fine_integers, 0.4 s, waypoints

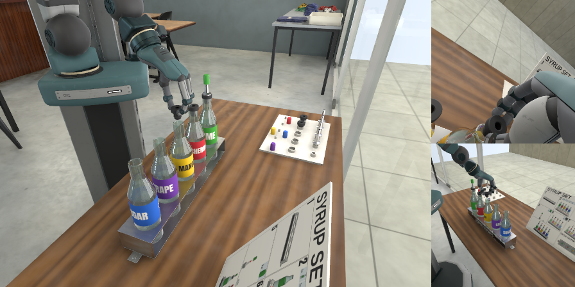R 375 270 255, 0 0 -100, 78 62 0, 21, tips 15 29 124, 24 65 125, 6 65 125. Base. Camera 935 236 506, -82 18 -54, 22 97 -1
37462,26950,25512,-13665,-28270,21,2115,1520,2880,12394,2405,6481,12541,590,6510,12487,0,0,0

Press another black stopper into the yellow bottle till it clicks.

37674,26926,25496,-13718,-28288,67,605,1619,4576,11883,2243,5686,12295,647,5736,12208,22,1,-3
